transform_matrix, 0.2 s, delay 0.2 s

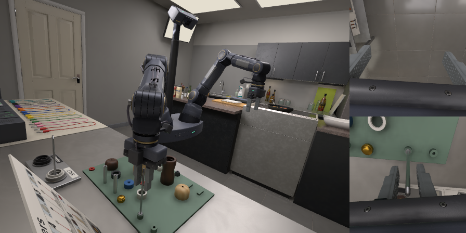R 502 -585 985, 0 0 -100, 97 23 0, 26. L 483 167 1139, 0 0 -100, 0 100 0, 110. Base. Camera 837 -842 1291, -67 70 -25, 70 70 11
right matrix: -0.232 0.973 -0.004 0.502 0.973 0.232 0.001 -0.585 0.002 -0.003 -1.000 0.985; gripper: 0.026
left matrix: -1.000 0.000 -0.002 0.483 0.000 1.000 0.001 0.167 0.002 0.001 -1.000 1.139; gripper: 0.110
base: 0.000 0.000 0.000

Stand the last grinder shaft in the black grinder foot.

right matrix: -0.232 0.973 -0.002 0.502 0.973 0.232 -0.003 -0.585 -0.002 -0.003 -1.000 0.986; gripper: 0.000
left matrix: -1.000 0.000 -0.001 0.483 0.000 1.000 0.000 0.167 0.001 0.000 -1.000 1.139
